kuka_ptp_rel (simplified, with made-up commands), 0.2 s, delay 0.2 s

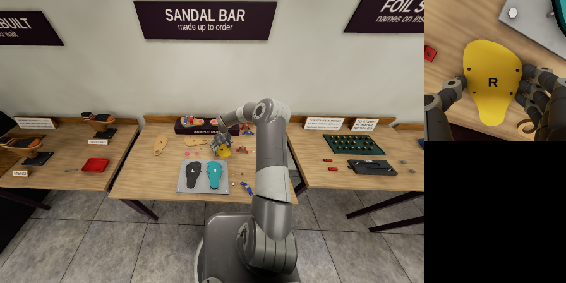R joints 12 61 28 85 -49 51 -94, 679 75 843, 1 1 -100, -36 93 0, 94, tips 0 -63 176, 30 55 178, 0 54 178, -30 51 178. Torso joints 835. Base. Camera 17 155 1701, 65 -1 -76, -1 -100 0

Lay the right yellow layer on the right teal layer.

GRIP(92.3)
SET_thumb({thumb_x 0.0, thumb_y -5.7, thumb_z 0.8})
SET_index({index_x 0.0, index_y 6.8, index_z -0.1})
SET_middle({middle_x 0.0, middle_y 4.6, middle_z 0.1})
